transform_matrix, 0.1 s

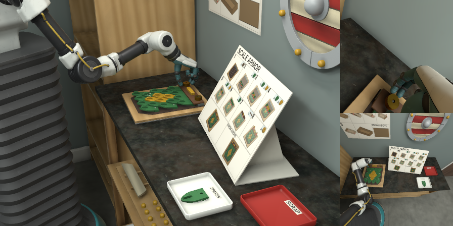R 536 -396 50, 1 1 -100, 94 -35 1, 31, tips 15 24 124, 24 69 125, 7 70 125, -10 41 63, -22 39 59. Base. Camera -688 -1567 748, 62 65 -44, 71 -71 -4
matrix: 0.350 0.937 0.009 0.536 0.937 -0.350 0.010 -0.396 0.012 0.005 -1.000 0.050; gripper: 0.031; thumb: 0.015 0.024 0.124; index: 0.024 0.069 0.125; middle: 0.007 0.070 0.125; ring: -0.010 0.041 0.063; little: -0.022 0.039 0.059
base: 0.000 0.000 0.000

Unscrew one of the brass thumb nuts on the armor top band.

matrix: 0.747 0.665 0.003 0.536 0.665 -0.747 0.001 -0.395 0.003 0.001 -1.000 0.049; index: 0.024 0.070 0.125; ring: -0.010 0.041 0.065
